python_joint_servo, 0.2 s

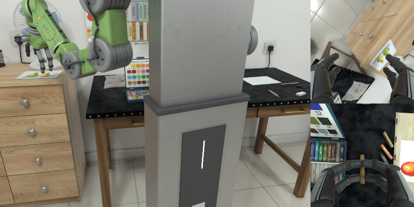R joints 2 -34 81 54 28 -99 126, 519 -220 72, 31 -5 -95, -13 -99 1, 0, tips 18 -9 130, 18 4 130, -18 12 130, -18 -12 130. L joints 30 -3 61 74 57 -135 -130, 541 429 244, 43 11 -90, 79 43 44, 112, tips 18 64 147, 18 -64 147, -18 -64 147, -18 64 147. Torso joints 682. Base. Camera -681 342 506, 86 -33 -39, -36 -93 0
right.servo_j([0.028, -0.600, 1.412, 0.944, 0.488, -1.725, 2.193])
right.gripper.move(0.000)
right.move_thumb(0.018, -0.009, 0.130)
right.move_index(0.018, 0.004, 0.130)
right.move_middle(-0.018, 0.012, 0.130)
right.move_ring(-0.018, -0.012, 0.130)
left.servo_j([0.525, -0.046, 1.065, 1.283, 1.000, -2.350, -2.261])
left.gripper.move(0.112)
left.move_thumb(0.018, 0.064, 0.147)
left.move_index(0.018, -0.064, 0.147)
left.move_middle(-0.018, -0.064, 0.147)
left.move_ring(-0.018, 0.064, 0.147)
torso.move(0.682)
base.move(0.000, 0.000, 0.000)

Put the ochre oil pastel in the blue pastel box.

right.servo_j([-0.116, -0.608, 1.418, 0.939, 0.429, -1.698, 2.345])
right.move_thumb(0.018, -0.007, 0.129)
right.move_index(0.018, 0.002, 0.129)
right.move_middle(-0.018, 0.010, 0.129)
right.move_ring(-0.018, -0.009, 0.129)
left.servo_j([0.525, -0.046, 1.065, 1.283, 1.001, -2.350, -2.261])
